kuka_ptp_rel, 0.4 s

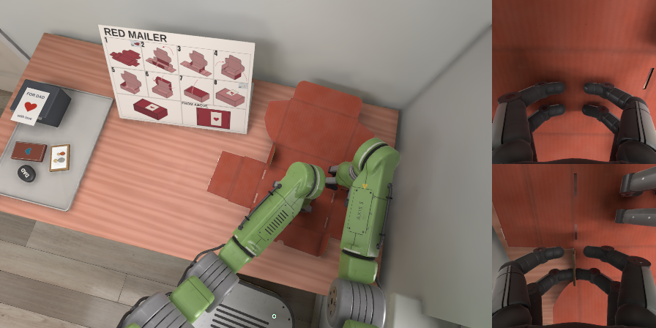R joints -8 30 11 62 134 129 50, 606 -127 61, 1 0 -100, -2 100 0, 25, tips 18 -20 131, 18 21 131, -18 8 130, -18 -7 130. L joints -24 25 2 72 138 122 72, 526 -1 0, 1 0 -100, 0 100 0, 24, tips 19 20 130, 18 -20 130, -18 -20 131, -18 20 130. Torso joints 720. Base. Camera 304 70 981, 28 9 -96, 34 -94 1

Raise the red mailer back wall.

R: PTP_REL {A1 -0.49, A2 -8.10, A3 3.75, A4 7.22, A5 -3.34, A6 5.00, A7 -2.85}
R: GRIP(24.9)
L: GRIP(33.7)
L: SET_thumb({thumb_x -1.3, thumb_y 1.2, thumb_z 1.1})
L: SET_index({index_x 0.0, index_y -1.3, index_z 0.0})
L: SET_middle({middle_x 0.0, middle_y -1.2, middle_z 0.0})
L: SET_ring({ring_x 0.0, ring_y 1.1, ring_z 0.1})
